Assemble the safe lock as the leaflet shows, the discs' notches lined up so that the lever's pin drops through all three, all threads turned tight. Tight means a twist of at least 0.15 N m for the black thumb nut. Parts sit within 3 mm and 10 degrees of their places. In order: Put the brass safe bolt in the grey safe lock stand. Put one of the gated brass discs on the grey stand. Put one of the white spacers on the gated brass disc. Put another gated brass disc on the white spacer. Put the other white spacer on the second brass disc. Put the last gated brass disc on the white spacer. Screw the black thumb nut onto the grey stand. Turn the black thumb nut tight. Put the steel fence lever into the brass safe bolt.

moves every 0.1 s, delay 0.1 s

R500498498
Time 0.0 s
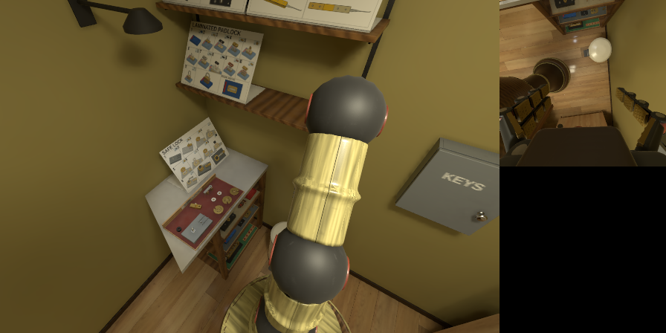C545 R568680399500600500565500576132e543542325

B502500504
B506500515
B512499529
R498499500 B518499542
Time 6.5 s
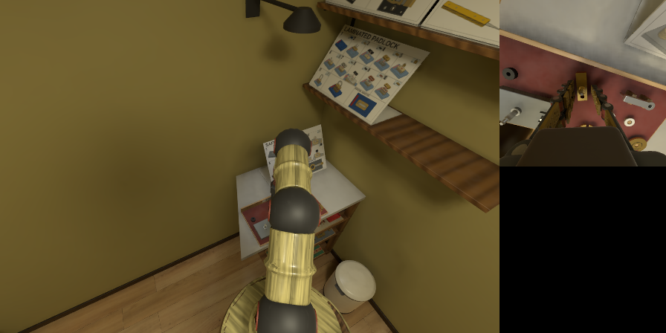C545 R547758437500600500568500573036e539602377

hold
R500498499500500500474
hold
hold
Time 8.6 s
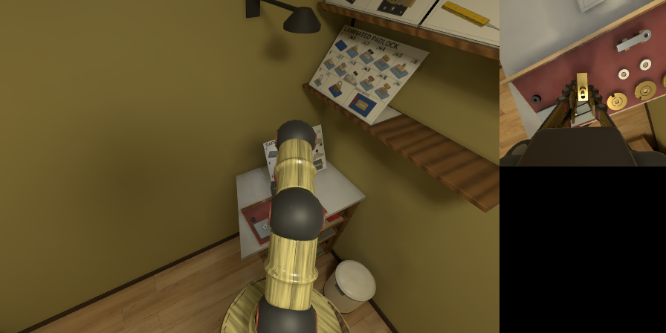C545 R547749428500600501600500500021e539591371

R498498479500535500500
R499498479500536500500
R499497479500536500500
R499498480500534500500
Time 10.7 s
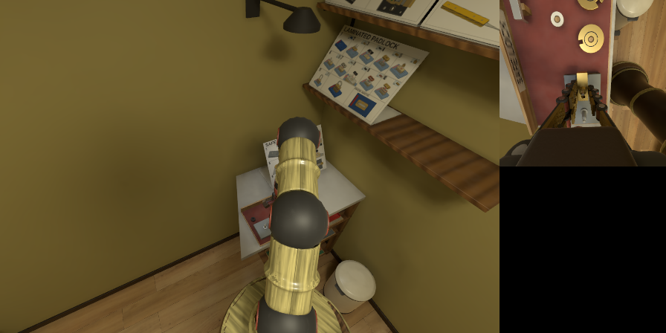C545 R545750410500600500544500410021e539586367

R500503498
R500504498
R500504499
R500504498
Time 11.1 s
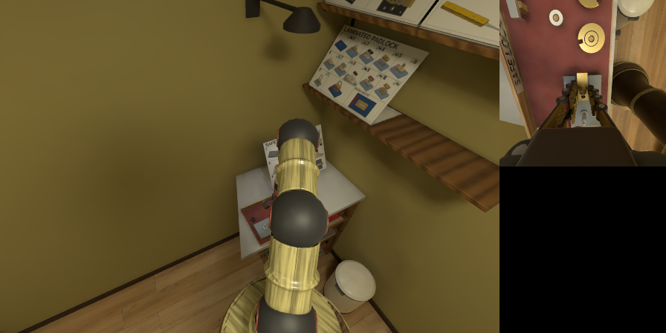C545 R545753410500600500544500410021e539587367

hold
hold
R500499499500500500511
hold
hold
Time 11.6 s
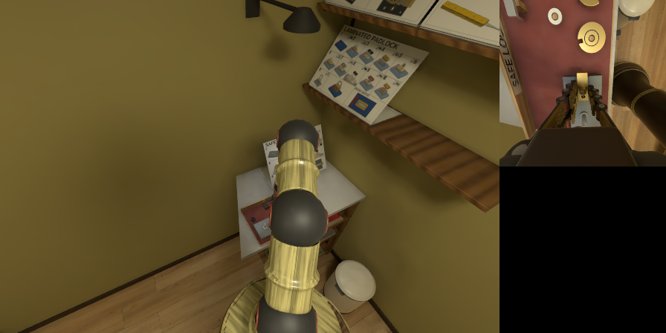C545 R545754410500600500544500410021e539589368

hold
hold
hold
hold
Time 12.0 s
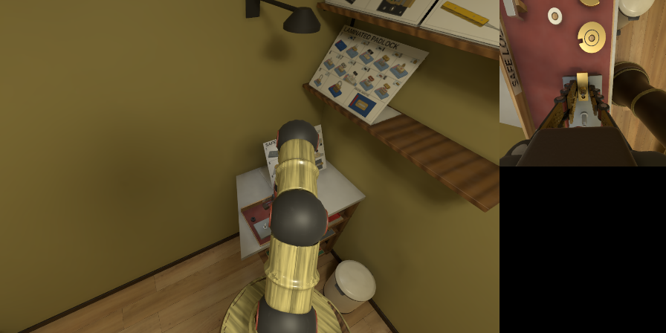C545 R545754410500600500544500410030e539589368

hold
R500496498
R500489498
R501482499500498500536
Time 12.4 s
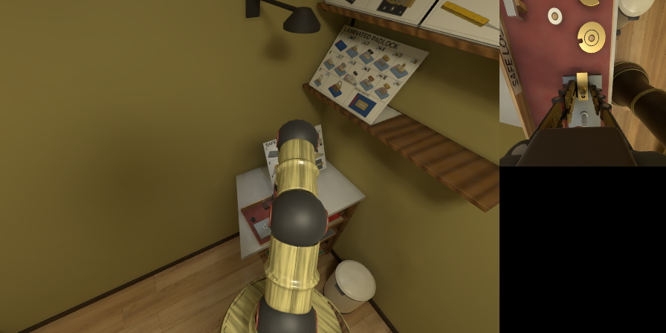C545 R545754410500600500544500410033e539588368

R506476501500489500500
R513475501500479500500
R524482505500471500500
R533492507500466500500
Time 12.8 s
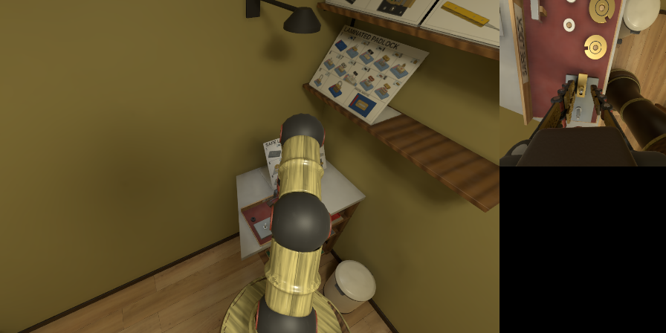C545 R548745411500600500558500419035e541582364

R537499509500463500500
R536503508500462500500
R532510507500464499500
R526515505500467499500
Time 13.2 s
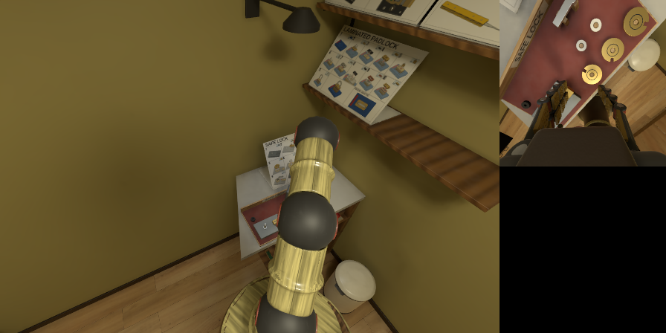C545 R563744415499600500592501461067e549584364

R516516502500474499500
R507514500501482499500
R501510499501491499500
R500505498
